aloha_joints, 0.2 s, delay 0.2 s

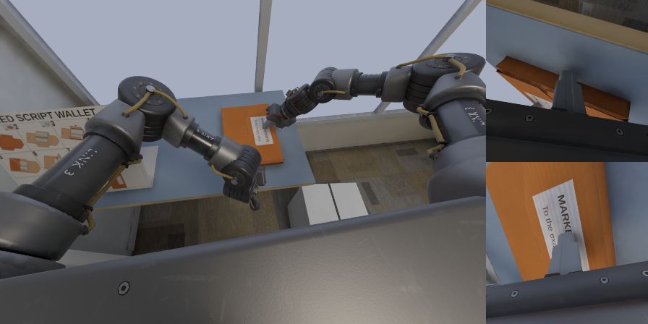R joints 83 39 -109 89 -33 2 -35, 613 -189 49, 27 48 -83, -3 -86 -51, 0. L joints 82 -15 -122 106 -63 -56 -158, 417 -100 21, 56 -32 -77, 21 95 -25, 0. Torso joints 747. Base. Camera 115 -11 627, 50 -8 -86, -16 -99 0
[1.424, -0.257, -2.124, 1.856, -1.098, -0.972, -2.761, 0.00, 1.443, 0.673, -1.901, 1.545, -0.584, 0.027, -0.616, 0.00, 0.747, 0.000, 0.000, 0.000]

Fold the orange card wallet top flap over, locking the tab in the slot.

[1.456, -0.213, -2.129, 1.811, -0.964, -0.919, -2.908, 0.00, 1.436, 0.666, -1.904, 1.531, -0.581, 0.027, -0.620, 0.00, 0.745, 0.000, 0.000, 0.000]
